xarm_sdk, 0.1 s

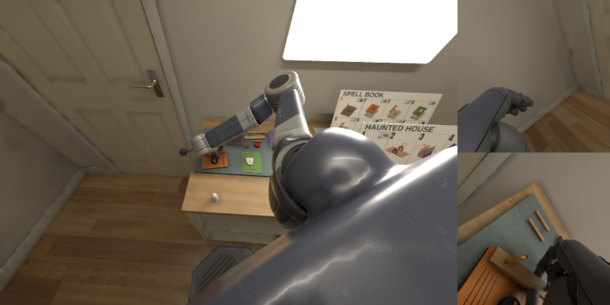R 472 -323 25, -17 -26 -95, 79 -62 2, 6, tips 17 32 105, 18 63 108, 6 45 63, -11 43 55, -22 42 51. L 310 393 299, 35 -11 -93, -84 -48 -25, 96, tips 15 12 123, 21 -106 124, 4 -106 125, -13 -107 122, -28 -104 102. Base. Head -41 52. Camera 89 -50 627, 46 -41 -79, -66 -75 0
right.set_servo_cartesian([472.4, -322.6, 24.9, 178.6, 17.9, 51.6])
right.set_gripper_position(57)
right.move_thumb(17.2, 32.4, 105.1)
right.move_index(17.7, 63.1, 107.7)
right.move_middle(6.1, 44.7, 62.5)
right.move_ring(-10.5, 43.5, 55.4)
right.move_little(-21.8, 41.5, 50.9)
left.set_servo_cartesian([310.1, 392.6, 299.0, -164.8, -15.1, -64.5])
left.set_gripper_position(850)
left.move_thumb(15.0, 12.0, 123.1)
left.move_index(21.1, -105.6, 124.2)
left.move_middle(4.0, -106.2, 125.3)
left.move_ring(-12.6, -106.9, 121.5)
left.move_little(-28.2, -104.4, 102.2)
base.move(0.0, 0.0, 0.0)
head.move(-41.3, 51.7)

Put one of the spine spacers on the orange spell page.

right.set_servo_cartesian([472.6, -321.4, 20.9, 178.7, 22.6, 51.7])
right.set_gripper_position(0)
right.move_thumb(17.9, 36.3, 103.7)
right.move_index(18.3, 58.5, 105.8)
right.move_middle(6.1, 44.7, 62.9)
right.move_ring(-10.3, 42.9, 55.7)
right.move_little(-21.0, 40.7, 51.7)
left.set_servo_cartesian([309.9, 392.5, 299.1, -164.8, -15.2, -64.5])
base.move(0.1, 0.0, 0.0)
head.move(-41.2, 51.7)
